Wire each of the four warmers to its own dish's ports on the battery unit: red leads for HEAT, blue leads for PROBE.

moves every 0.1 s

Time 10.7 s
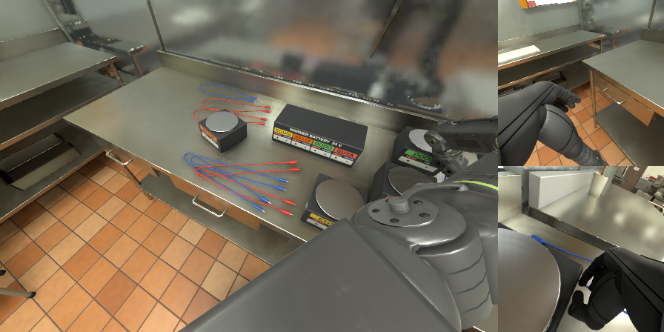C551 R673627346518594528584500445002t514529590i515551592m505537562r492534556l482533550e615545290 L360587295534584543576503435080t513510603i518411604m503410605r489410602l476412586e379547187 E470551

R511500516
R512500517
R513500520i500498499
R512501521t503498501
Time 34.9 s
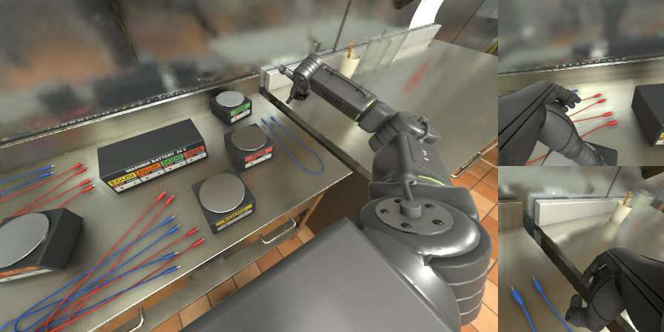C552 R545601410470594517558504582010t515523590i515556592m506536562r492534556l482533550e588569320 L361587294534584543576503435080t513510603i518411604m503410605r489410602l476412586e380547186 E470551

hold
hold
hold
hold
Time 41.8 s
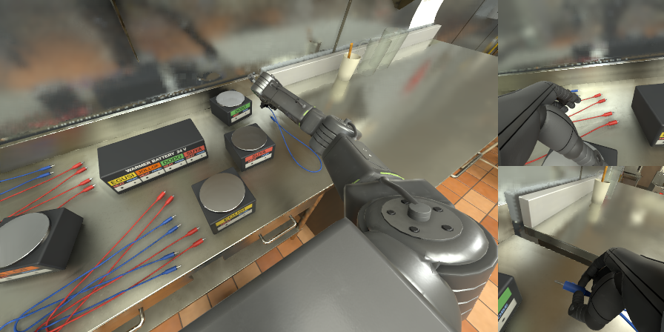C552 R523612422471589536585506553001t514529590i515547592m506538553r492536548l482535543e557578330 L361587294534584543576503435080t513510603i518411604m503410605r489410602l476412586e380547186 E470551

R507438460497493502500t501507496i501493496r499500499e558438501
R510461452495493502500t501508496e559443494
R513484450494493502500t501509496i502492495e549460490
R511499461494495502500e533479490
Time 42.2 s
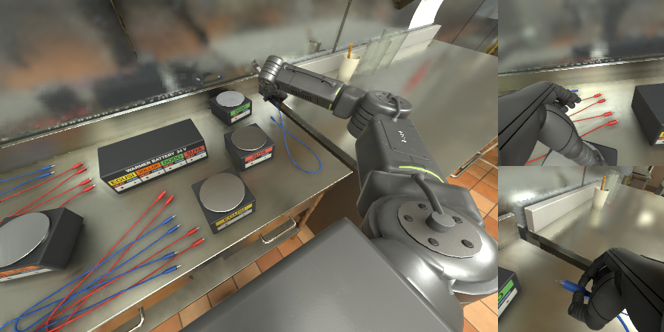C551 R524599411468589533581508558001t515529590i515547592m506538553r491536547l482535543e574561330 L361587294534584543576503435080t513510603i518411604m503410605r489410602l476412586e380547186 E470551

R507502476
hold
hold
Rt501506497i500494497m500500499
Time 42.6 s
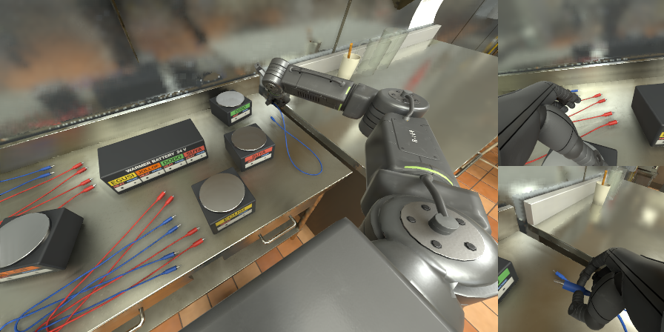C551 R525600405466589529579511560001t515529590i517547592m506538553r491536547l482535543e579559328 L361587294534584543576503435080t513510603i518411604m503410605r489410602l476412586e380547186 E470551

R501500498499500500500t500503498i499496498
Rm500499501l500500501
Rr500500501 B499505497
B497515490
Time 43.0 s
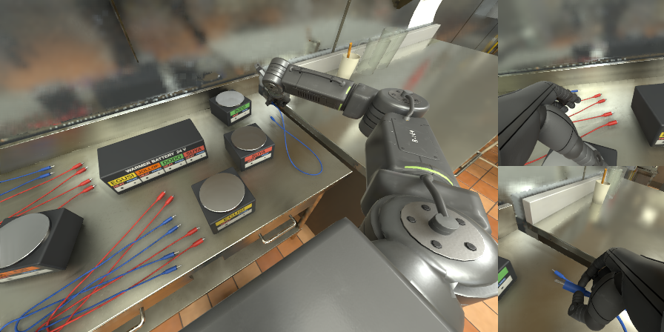C552 R525601405466590528579512560001t514529590i515547592m506537554r491536548l481535543e579559328 L360587294533584543576503435080t513510603i518411604m503410605r489410602l476412586e380547186 E470551

R499498498 B494528481
B492540473
B490550468
B489557464
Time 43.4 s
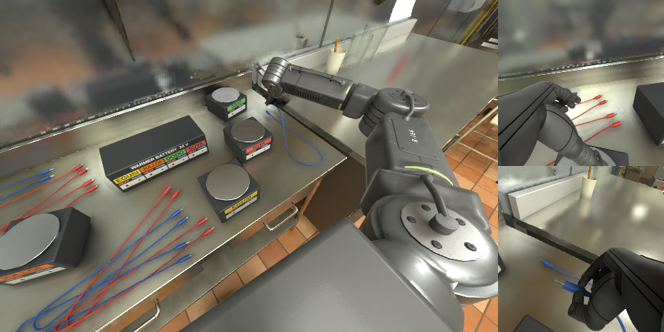C552 R525600404466590528579511560001t514529590i515547592m506537554r491536548l481535544e578559327 L360587294533584543576503435080t513510603i518411604m503410605r489410602l476412586e379547185 E470551

B488560461
B488560460
B489557462
B490552466
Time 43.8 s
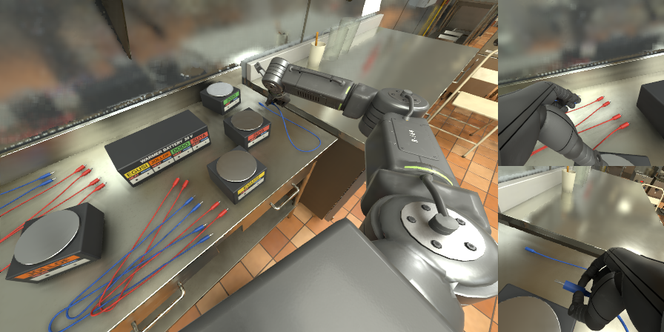C551 R525600405466590528579511560001t514529590i515547592m506537554r491536548l481535544e580559331 L361587295534584543576503435080t513510603i518411604m503410605r489410602l476412586e383547187 E470551

B492543472
B494532479
B496520487
hold
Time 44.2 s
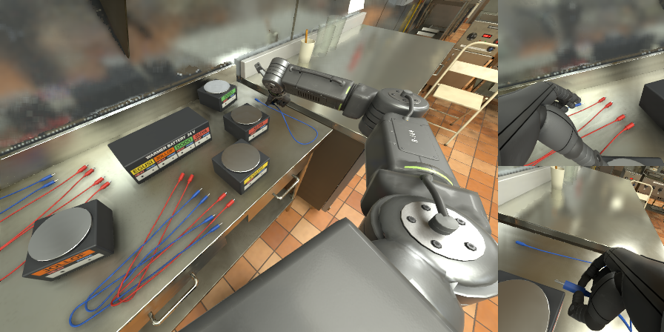C551 R526600406466590528579511560001t514529590i515547592m506537554r491536548l481535544e581559329 L361587295534584543576503435080t513510603i518411604m503410605r489410602l476412586e381547188 E470551

hold
hold
hold
hold
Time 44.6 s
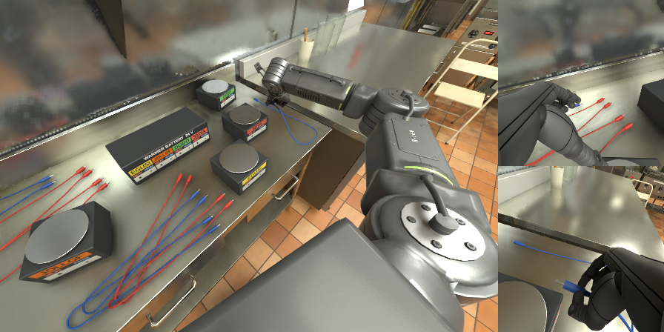C552 R525600405466590528579511560001t514529590i515547592m506537554r491536548l481535544e579559327 L360587294533584543576503435080t513510603i518411604m503410605r489410602l476412586e379547186 E470551

hold
hold
hold
hold
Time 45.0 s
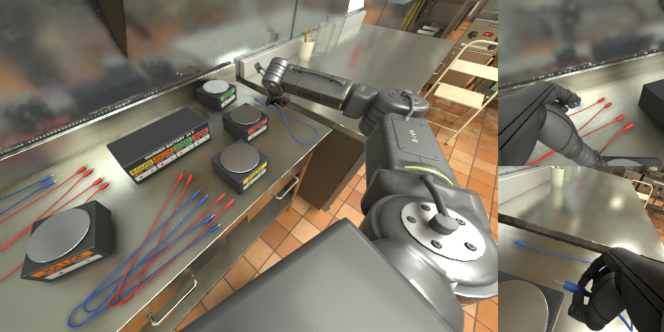C551 R525600405466590528579511560001t514529590i515547592m506537554r491536548l481535544e579559328 L361587294534584543576503435080t513510603i518411604m503410605r489410602l476412586e380547186 E470551

hold
hold
R503508486499498501500e509496496
R505521475499496501500e516499492
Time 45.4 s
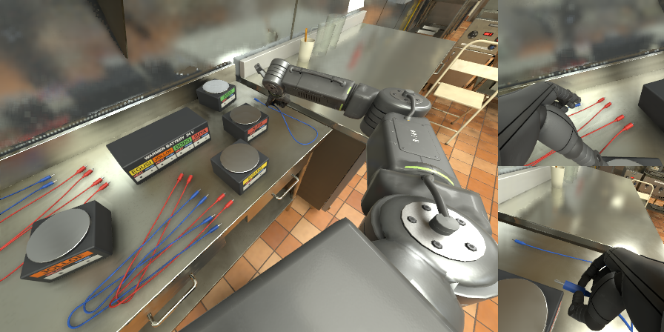C552 R525601403465590528578512561001t514529590i515547592m506537554r491536548l481535544e580559327 L361587294534584543576503435080t513510603i518411604m503410605r489410602l476412586e380547186 E470551

R507542471498496502500e519507489
R506559474498496501500t501505499e513514491
R505568483t501506498i501495497e504519495
R502567491m500501499r500500499e496520499
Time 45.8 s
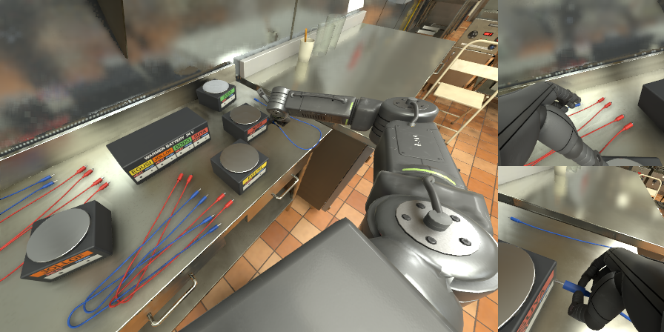C551 R527619396464590525576513564001t515529590i515547592m506537554r491536548l481535544e584562325 L361587295534584543576503435080t513510603i518411604m503410605r489410602l476412586e380547187 E470551

R501557496t501506497i501494497l501500499e492518501
R501544497t501507497i501493497
R502527498t501508496i501492496
Rt502509496i502492495
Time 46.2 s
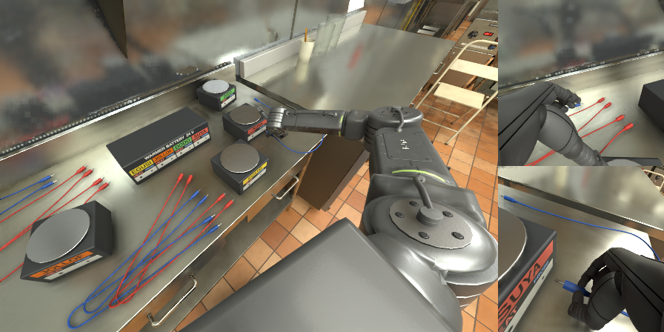C551 R527633395463590524576514564001t515529590i515547592m506538553r491536547l482535543e582567325 L361587294534584543576503435080t513510603i518411604m503410605r489410602l476412586e380547186 E470551

Rt501508497i501493496
Rt501505498i501495497
Rt500504498i500496498
R500499499m500499501r500500501l500500501
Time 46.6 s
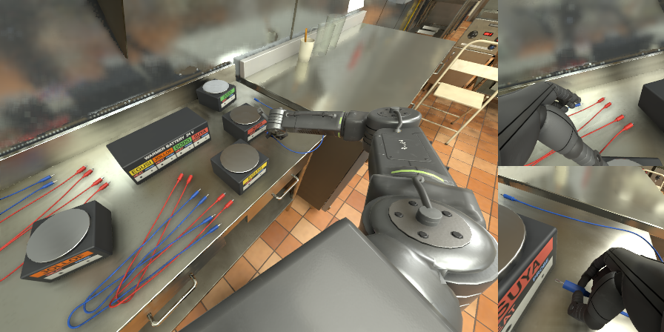C551 R527634396463590524576514564001t515529590i515547592m506538553r491536547l482535543e582567325 L361587294534584543576503435080t513510603i518411604m503410605r489410602l476412586e380547186 E470551

Ri501496498
hold
hold
R500498499
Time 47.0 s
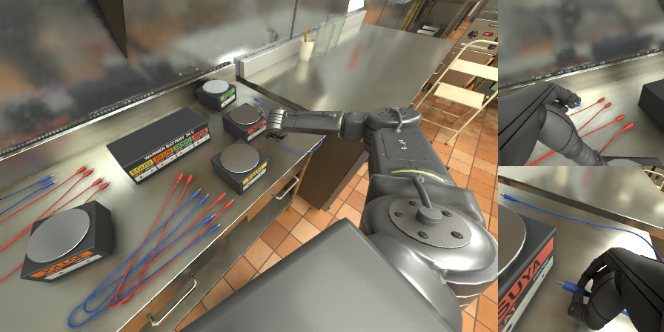C551 R527634395463590524576514564001t515529590i516547592m506537554r491536548l482535544e582567325 L361587294534584543576503435080t513510603i518411604m503410605r489410602l476412586e380547186 E470551

hold
hold
hold
R497501504500499500500t501505498i501495497m500500501
R494502508499498499500m499500500
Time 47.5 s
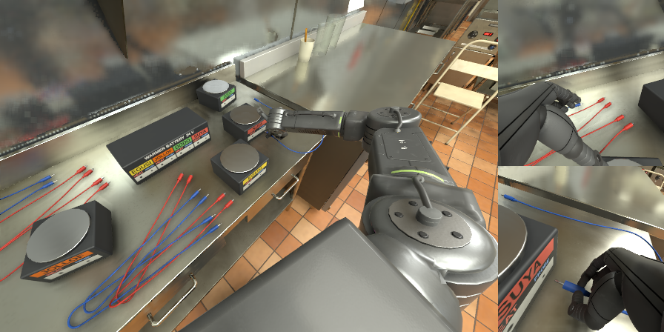C551 R527633395463590524576514564001t515529590i516547592m506537554r491536548l482535544e582567325 L361587294534584543576503435080t513510603i518411604m503410605r489410602l476412586e380547186 E470551

R493502509t501506498r500500499
R494500507m500501499l500500499
R496500504
R498499503
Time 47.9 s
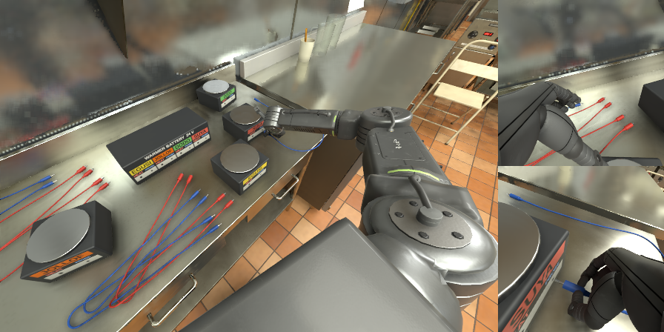C552 R525634398464590523575514565001t515529591i516547592m505538554r491536548l481535543e579568326 L361587294534584543576503435080t513510603i518411604m503410605r489410602l476412586e380547186 E470551

R498499503
R497499503
hold
hold
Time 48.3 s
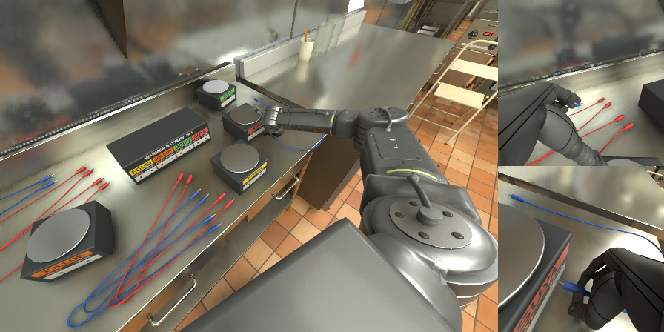C551 R524634399464590523575514565001t515529591i516547592m506538553r491536547l481535543e577569327 L361587294534584543576503435080t513510603i518411604m503410605r489410602l476412586e380547186 E470551

Rt501506497i501494497m500500499r500501499
Rt501507496i501493496
Rt501509496i501491495
Rt502510495i501490494
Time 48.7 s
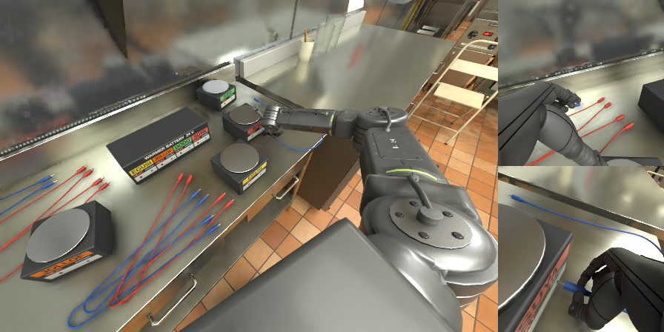C551 R523634400464590523575514565001t514529590i516547592m506538553r491536547l481535543e577569327 L361587295534584543576503435080t513510603i518411604m503410605r489410602l476412586e380547186 E470551

Rt502513493i502487492
R499499501t503518489i504483488
R498499502t504520487i504481485
R497499503t504521486i504480484
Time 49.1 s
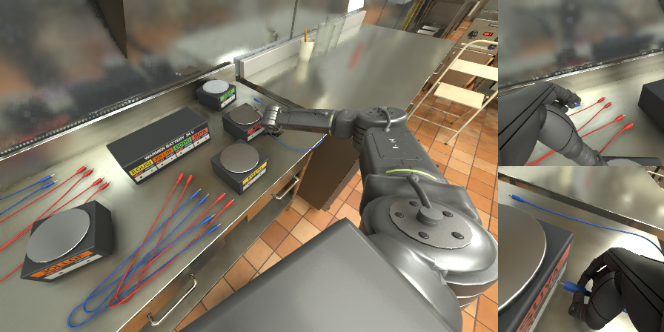C551 R523634400464590523575514565000t514530590i516547592m506538553r491536547l481535543e577569327 L361587295534584543576503435080t513510603i518411604m503410605r489410602l476412586e380547187 E470551

R496500503
R495500504
R495500503
hold
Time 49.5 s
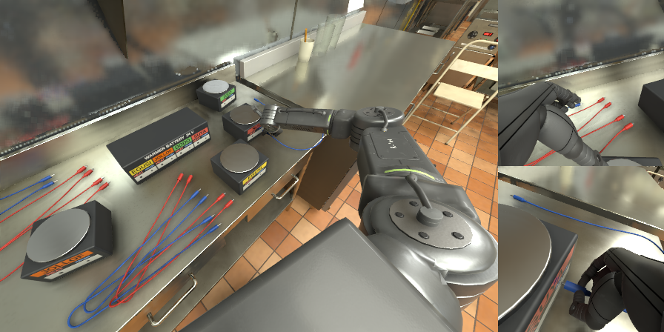C551 R522634401464590523575513565000t514530590i515547592m506538553r491536547l481535543e576569328 L360587295534584543576503435080t513510603i518411604m503410605r489410602l476412586e380547187 E470551

R497499502
hold
hold
hold
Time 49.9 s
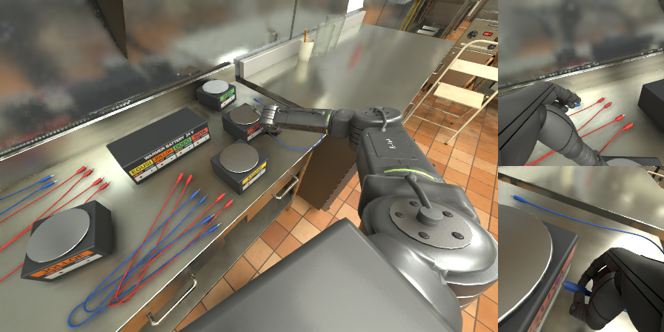C551 R522634401464590523575513565000t513530590i515547592m506538553r491536547l481535543e575569328 L360587295534584543576503435080t513510603i518411604m503410605r489410602l476412586e380547187 E470551

hold
R499499500t503513493i503487492
R500499499t500502499i500497499
Rt500499500i500501500
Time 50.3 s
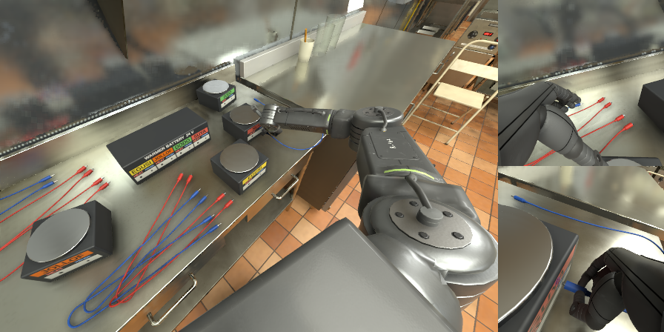C551 R522634401464590523575513565001t513530590i515548592m506538553r491536547l481535543e575569328 L360587295534584543576503435080t513510603i518411604m503410605r489410602l476412586e380547187 E470551

R501500499t500498500i500502500
R503500496t501498500i500502500
R507500493t501497500i500502500
R508500490t500497500i499503500
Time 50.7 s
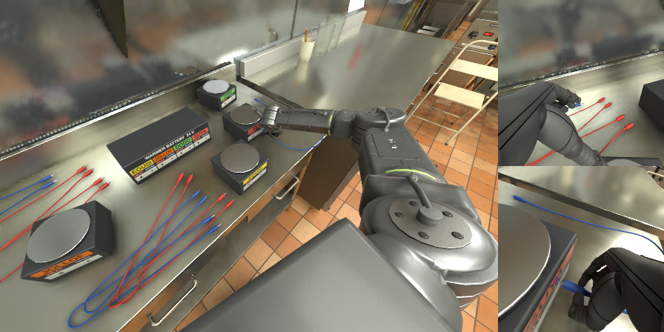C551 R523634400464590523575513565005t514527590i515550592m506538553r491536547l481535543e577569327 L361587294534584543576503435080t513510603i518411604m503410605r489410602l476412586e380547186 E470551

R507500490t500499500i500502500
Rm500499504r500498503l500499503
Rm500498506r500499503
R501499498t501501500i500500499m500499507r500498506l501499505
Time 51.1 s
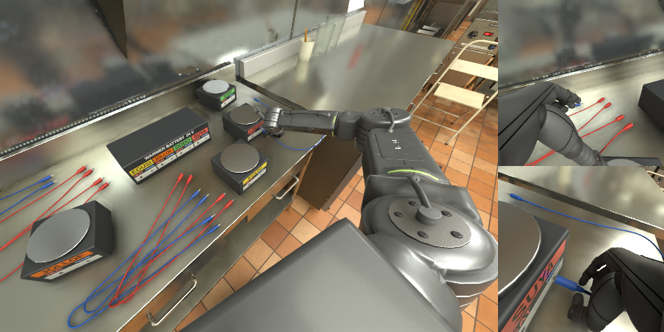C551 R524634398464590523575513565006t514526590i515552592m506537556r491535549l481534545e579569326 L361587294534584543576503435080t513510603i518411604m503410605r489410602l476412586e380547186 E470551

Rm500500505r500500504
Rm500500504r500500502
Rr500500502l500500501
Rt500502500i500497500r500499503l500499502
R501501499t500504500i500495500
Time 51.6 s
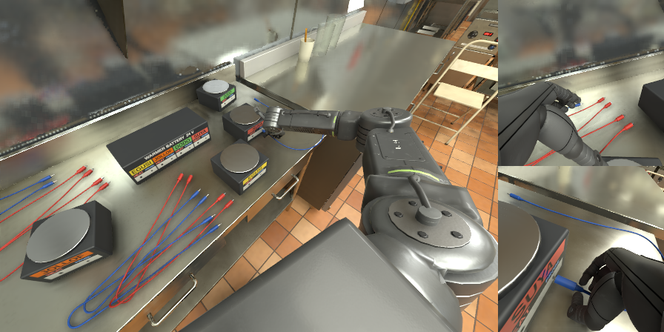C551 R524634398464590523575513565004t515527590i515551591m506536562r492534554l482533549e579569326 L361587294534584543576503435080t513510603i518411604m503410605r489410602l476412586e380547186 E470551

R501502499
Rt500503500i501495500
Rt500503500i501495500
Rt500501500i500501500
